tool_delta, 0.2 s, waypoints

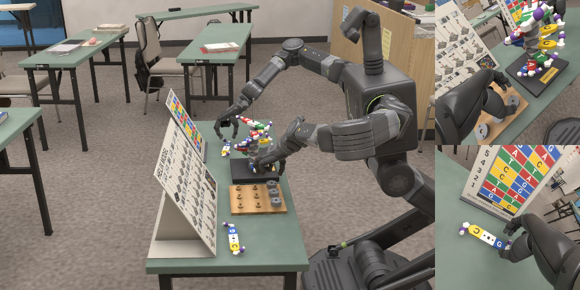R 18 767 1810, 0 100 0, -98 0 19, 38, tips 15 20 125, 24 73 125, 7 74 126, -10 41 66, -22 39 59. L 162 742 1424, 10 95 28, 95 0 -32, 44, tips 15 -18 125, 24 -76 125, 6 -77 125, -10 -40 66, -21 -39 59. Base. Camera 821, -1 41 91, 100 3 0

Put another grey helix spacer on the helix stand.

R500500500500500500501t500500500i500501500m500500500r500500500l500500500 L495502507499501504499t500500500i500501500m500501500r500500500l500500500 B500500500
